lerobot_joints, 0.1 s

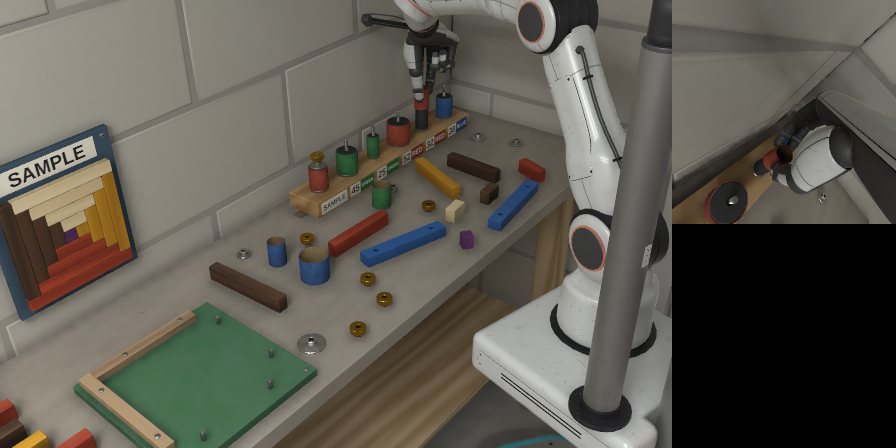R joints 9 26 79 -49 59 43, 753 -185 135, 1 -1 -100, 61 -79 2, 26, tips 20 44 176, 33 91 178, 8 91 177, -14 61 79, -31 59 72. Torso joints 410. Base. Camera -517 894 832, 71 -46 -54, -57 -82 -5
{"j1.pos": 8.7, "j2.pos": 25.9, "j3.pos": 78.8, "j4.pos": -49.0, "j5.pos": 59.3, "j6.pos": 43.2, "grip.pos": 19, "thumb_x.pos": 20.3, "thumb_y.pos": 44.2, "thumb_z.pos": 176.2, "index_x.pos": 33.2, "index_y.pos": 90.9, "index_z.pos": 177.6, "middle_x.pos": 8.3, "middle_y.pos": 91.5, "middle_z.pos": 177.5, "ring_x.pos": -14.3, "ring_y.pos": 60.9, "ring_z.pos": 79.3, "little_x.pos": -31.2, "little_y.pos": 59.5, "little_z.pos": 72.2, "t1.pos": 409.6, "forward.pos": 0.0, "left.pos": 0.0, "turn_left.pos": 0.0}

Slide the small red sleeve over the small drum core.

{"j1.pos": 8.7, "j2.pos": 26.1, "j3.pos": 79.4, "j4.pos": -49.1, "j5.pos": 58.6, "j6.pos": 44.0, "grip.pos": 8, "thumb_x.pos": 21.9, "thumb_y.pos": 62.4, "thumb_z.pos": 171.1, "index_x.pos": 31.8, "index_y.pos": 81.3, "index_z.pos": 175.0, "middle_x.pos": 8.0, "middle_y.pos": 81.9, "middle_z.pos": 173.8, "ring_x.pos": -14.8, "ring_y.pos": 60.6, "ring_z.pos": 79.3, "little_x.pos": -30.4, "little_y.pos": 59.0, "little_z.pos": 72.7, "t1.pos": 409.6, "forward.pos": 0.0, "left.pos": 0.0, "turn_left.pos": 0.0}
